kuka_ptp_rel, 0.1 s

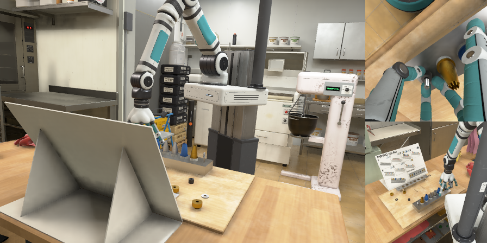R joints -17 36 120 0 24 -18, 485 129 65, 0 0 -100, 82 57 0, 18, tips 0 -16 146, 96 -31 143, 10 15 146, -11 14 146, -90 -29 145. Torso joints 821. Base. Camera 830 1071 361, -48 -85 -19, -87 48 6

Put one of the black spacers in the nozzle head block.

PTP_REL {A1 -0.68, A2 -2.19, A3 0.38, A4 -0.04, A5 1.81, A6 0.72}
GRIP(29.7)
SET_index({index_x 5.0, index_y -1.4, index_z -4.1})
SET_little({little_x -5.6, little_y -1.9, little_z -3.5})
